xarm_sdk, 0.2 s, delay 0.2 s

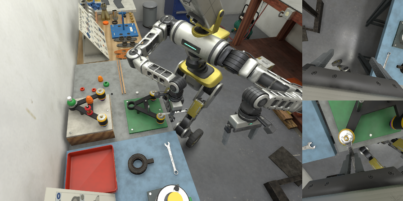R 338 118 96, 0 -1 -100, -53 -85 1, 12. L 303 434 208, 13 22 -97, 87 -50 0, 110. Base. Camera 793 411 836, -45 -44 -78, -73 68 3
right.set_servo_cartesian([338.4, 117.7, 96.2, 179.7, -0.3, -31.9])
right.set_gripper_position(95)
left.set_servo_cartesian([302.6, 433.7, 208.3, -180.0, -14.9, 60.0])
left.set_gripper_position(850)
base.move(0.0, 0.0, 0.0)

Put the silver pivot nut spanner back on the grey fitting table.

right.set_servo_cartesian([342.6, 124.4, 96.3, 180.1, -0.4, -38.3])
right.set_gripper_position(0)
left.set_servo_cartesian([302.8, 434.0, 208.0, -180.0, -14.8, 60.0])
base.move(-0.1, 0.1, 0.0)
